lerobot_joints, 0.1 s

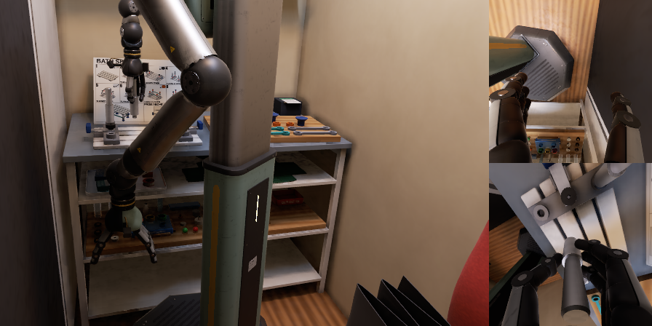R joints 90 35 -116 106 -65 -7 -138, 469 -177 971, 0 -1 -100, 47 -88 1, 26, tips 0 -20 144, 23 15 145, 0 24 147, -23 14 145. L joints -49 2 0 97 0 -48 -131, 75 251 671, 0 2 -100, 66 75 2, 126, tips 0 76 145, 23 -74 147, 0 -74 147, -23 -74 147. Torso joints 902. Base. Camera -645 889 1301, 47 -81 -35, -85 -52 6
{"right_j1.pos": 90.3, "right_j2.pos": 34.6, "right_j3.pos": -116.2, "right_j4.pos": 106.0, "right_j5.pos": -65.2, "right_j6.pos": -7.2, "right_j7.pos": -138.4, "right_grip.pos": 21, "right_thumb_x.pos": 0.0, "right_thumb_y.pos": -20.3, "right_thumb_z.pos": 144.1, "right_index_x.pos": 23.0, "right_index_y.pos": 15.4, "right_index_z.pos": 144.8, "right_middle_x.pos": 0.0, "right_middle_y.pos": 23.6, "right_middle_z.pos": 146.9, "right_ring_x.pos": -23.0, "right_ring_y.pos": 14.2, "right_ring_z.pos": 145.0, "left_j1.pos": -49.2, "left_j2.pos": 1.6, "left_j3.pos": 0.1, "left_j4.pos": 97.3, "left_j5.pos": 0.3, "left_j6.pos": -48.3, "left_j7.pos": -130.7, "left_grip.pos": 100, "left_thumb_x.pos": 0.0, "left_thumb_y.pos": 75.7, "left_thumb_z.pos": 144.9, "left_index_x.pos": 23.0, "left_index_y.pos": -74.1, "left_index_z.pos": 146.5, "left_middle_x.pos": 0.0, "left_middle_y.pos": -74.1, "left_middle_z.pos": 146.5, "left_ring_x.pos": -23.0, "left_ring_y.pos": -74.1, "left_ring_z.pos": 146.5, "t1.pos": 902.2, "forward.pos": 0.0, "left.pos": 0.0, "turn_left.pos": 0.0}

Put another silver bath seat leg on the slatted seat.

{"right_j1.pos": 89.4, "right_j2.pos": 25.1, "right_j3.pos": -115.9, "right_j4.pos": 99.9, "right_j5.pos": -64.6, "right_j6.pos": -5.4, "right_j7.pos": -148.5, "right_grip.pos": 9, "right_thumb_x.pos": 0.0, "right_thumb_y.pos": -13.2, "right_thumb_z.pos": 141.6, "right_index_x.pos": 23.0, "right_index_y.pos": 15.7, "right_index_z.pos": 144.7, "right_middle_x.pos": 0.0, "right_middle_y.pos": 12.5, "right_middle_z.pos": 143.9, "right_ring_x.pos": -23.0, "right_ring_y.pos": 14.7, "right_ring_z.pos": 144.9, "left_j1.pos": -49.2, "left_j2.pos": 1.6, "left_j3.pos": 0.1, "left_j4.pos": 97.3, "left_j5.pos": 0.3, "left_j6.pos": -48.2, "left_j7.pos": -130.7, "left_grip.pos": 100, "left_thumb_x.pos": 0.0, "left_thumb_y.pos": 75.8, "left_thumb_z.pos": 144.9, "left_index_x.pos": 23.0, "left_index_y.pos": -74.1, "left_index_z.pos": 146.5, "left_middle_x.pos": 0.0, "left_middle_y.pos": -74.1, "left_middle_z.pos": 146.5, "left_ring_x.pos": -23.0, "left_ring_y.pos": -74.1, "left_ring_z.pos": 146.5, "t1.pos": 902.1, "forward.pos": 0.0, "left.pos": 0.1, "turn_left.pos": 0.0}
